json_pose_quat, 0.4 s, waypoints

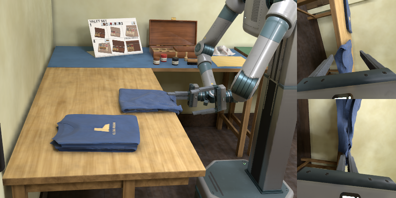R 503 -96 4, 100 0 0, 0 0 100, 8. L 416 106 43, 98 1 -18, 18 2 98, 111. Base. Camera 920 1708 710, -15 -92 -37, -99 14 5
{"right": {"position": [0.503, -0.096, 0.004], "rotation": [0.502, 0.500, 0.498, 0.501], "gripper": 0.008}, "left": {"position": [0.416, 0.106, 0.043], "rotation": [0.455, 0.536, 0.549, 0.452], "gripper": 0.111}, "base": [0.000, 0.000, 0.000]}

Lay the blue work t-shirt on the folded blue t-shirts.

{"right": {"position": [0.504, -0.096, 0.004], "rotation": [0.501, 0.501, 0.499, 0.499], "gripper": 0.005}, "left": {"position": [0.419, 0.106, -0.012], "rotation": [0.534, 0.461, 0.467, 0.532]}}
